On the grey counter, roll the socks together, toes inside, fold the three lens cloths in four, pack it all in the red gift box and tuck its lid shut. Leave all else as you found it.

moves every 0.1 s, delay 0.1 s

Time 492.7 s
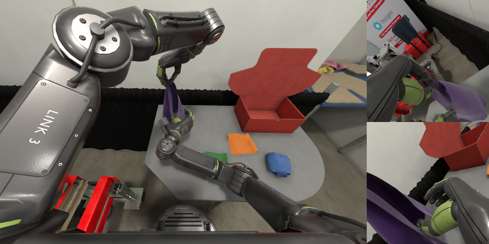C548 R497607361477524594596492526041t515520624i521575625m504575625r487575622l472577609e551615283 L486563363486599502598515489000t516456622i522445625m504443624r487448622l472446609e465518304 E500548

Rt500502500i500497500m500496500r500497500l500497500
Rt500504500i500498500m500499500
Rt500502500i500497500m500498500l500498500
Rt500504499i500497499m500499499
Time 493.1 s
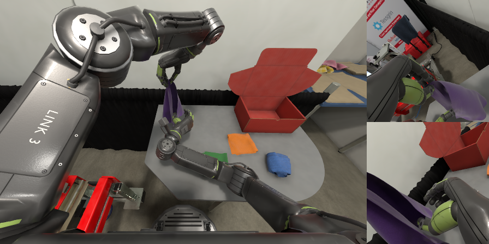C548 R497607361477524594596492526036t515522624i521573625m504573625r487573622l472575609e551615283 L486563363486599502598515489000t516456622i522445625m504443624r487448622l472446609e465518304 E500548

Rt500502500i500497500m500498500r500498500l500498500
Rt500503500m500499500r500497500l500497500
Rt501507499i500497500m500498500
Rt500501500i500499500m500500501
Rt500505499i500497499m500498500r500497500l501496500
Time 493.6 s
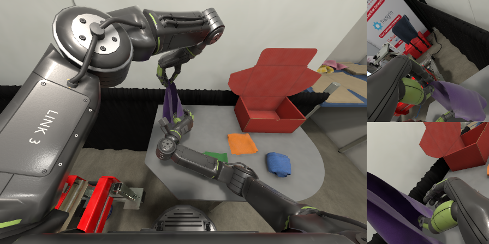C548 R497607361477524594596492526027t516528624i521568625m504571625r487569622l472572609e551615283 L486563363486599502598515489000t516456622i522445625m504443624r487448622l472446609e465518304 E500548

Rt499500501i500497500m500495500r500497500
Rt500501500i500499500m500499499
Rt500505499i500497500m500498499l500499500
Rt500501500i500501500m500499500r500497500l500497500
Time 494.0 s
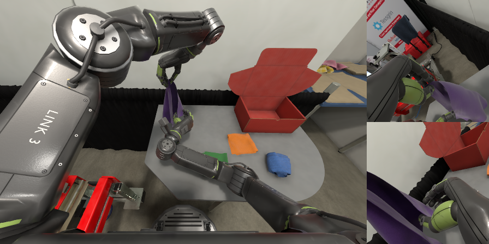C548 R497607361477524594596492526024t515528624i521566625m504568625r487567621l473568609e551615283 L486563363486599502598515489000t516456622i522445625m504443624r487448622l472446609e465518304 E500548

Rt500504499i500498500m500498500r500497500
Rt500500501i500497501m500496501
Ri500497500m500496500
Rt500502500i500499500m500499500
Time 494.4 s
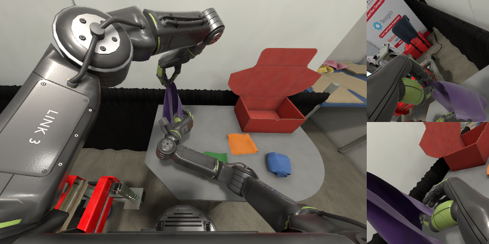C548 R497607361477524594596492526019t515531624i521564626m504566625r487564621l473566609e551615283 L486563363486599502598515489000t516456622i522445625m504443624r487448622l472446609e465518304 E500548

Rt500499500i500499500m500498500
Rt500502500i500497500m500497500r500497500l500497500
Ri500498500m500499500
Rt500501500i500497500m500498500r500498500
